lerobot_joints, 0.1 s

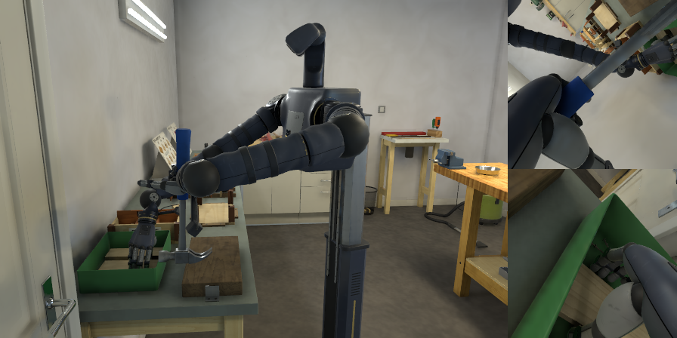R joints 56 9 -75 41 92 -44 -63, 635 -18 -26, 10 -3 -99, 25 97 0, 78, tips 15 0 124, 21 94 125, 4 93 126, -12 93 122, -27 92 108. L joints 93 63 -108 72 -3 73 -19, 600 279 328, 68 -73 -9, 72 65 25, 68, tips 15 12 123, 15 -98 126, 6 -44 75, -10 -38 69, -22 -35 65. Torso joints 902. Base. Camera 680 1194 568, -32 -92 -22, -94 33 0
{"right_j1.pos": 56.4, "right_j2.pos": 9.0, "right_j3.pos": -74.5, "right_j4.pos": 40.6, "right_j5.pos": 91.8, "right_j6.pos": -43.5, "right_j7.pos": -63.0, "right_grip.pos": 82, "right_thumb_x.pos": 15.0, "right_thumb_y.pos": -0.3, "right_thumb_z.pos": 124.3, "right_index_x.pos": 20.8, "right_index_y.pos": 93.6, "right_index_z.pos": 125.3, "right_middle_x.pos": 4.0, "right_middle_y.pos": 92.5, "right_middle_z.pos": 125.5, "right_ring_x.pos": -12.3, "right_ring_y.pos": 93.3, "right_ring_z.pos": 121.6, "right_little_x.pos": -27.4, "right_little_y.pos": 92.0, "right_little_z.pos": 108.2, "left_j1.pos": 92.7, "left_j2.pos": 62.7, "left_j3.pos": -107.5, "left_j4.pos": 72.2, "left_j5.pos": -3.2, "left_j6.pos": 72.6, "left_j7.pos": -19.4, "left_grip.pos": 71, "left_thumb_x.pos": 15.2, "left_thumb_y.pos": 12.2, "left_thumb_z.pos": 123.0, "left_index_x.pos": 15.1, "left_index_y.pos": -97.5, "left_index_z.pos": 125.6, "left_middle_x.pos": 5.6, "left_middle_y.pos": -43.8, "left_middle_z.pos": 74.6, "left_ring_x.pos": -9.7, "left_ring_y.pos": -37.9, "left_ring_z.pos": 69.4, "left_little_x.pos": -21.6, "left_little_y.pos": -34.6, "left_little_z.pos": 65.4, "t1.pos": 901.5, "forward.pos": 0.0, "left.pos": 0.0, "turn_left.pos": 0.0}

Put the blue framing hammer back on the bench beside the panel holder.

{"right_j1.pos": 57.1, "right_j2.pos": 10.8, "right_j3.pos": -75.2, "right_j4.pos": 44.4, "right_j5.pos": 90.6, "right_j6.pos": -43.9, "right_j7.pos": -59.8, "right_grip.pos": 81, "right_thumb_x.pos": 14.7, "right_thumb_y.pos": 0.3, "right_thumb_z.pos": 124.3, "right_index_x.pos": 20.8, "right_index_y.pos": 92.9, "right_index_z.pos": 125.5, "right_middle_x.pos": 4.0, "right_middle_y.pos": 93.1, "right_middle_z.pos": 125.5, "right_ring_x.pos": -12.3, "right_ring_y.pos": 93.5, "right_ring_z.pos": 121.6, "right_little_x.pos": -27.4, "right_little_y.pos": 94.4, "right_little_z.pos": 107.3, "left_j1.pos": 93.2, "left_j2.pos": 62.8, "left_j3.pos": -107.7, "left_j4.pos": 72.6, "left_j5.pos": -3.6, "left_j6.pos": 72.4, "left_j7.pos": -18.7, "left_grip.pos": 72, "left_thumb_x.pos": 15.1, "left_thumb_y.pos": 12.0, "left_thumb_z.pos": 123.1, "left_index_x.pos": 15.1, "left_index_y.pos": -96.5, "left_index_z.pos": 125.6, "left_middle_x.pos": 6.5, "left_middle_y.pos": -45.8, "left_middle_z.pos": 69.6, "left_ring_x.pos": -10.3, "left_ring_y.pos": -43.8, "left_ring_z.pos": 60.4, "left_little_x.pos": -21.9, "left_little_y.pos": -42.2, "left_little_z.pos": 54.3, "t1.pos": 901.8, "forward.pos": 0.1, "left.pos": 0.0, "turn_left.pos": 0.0}
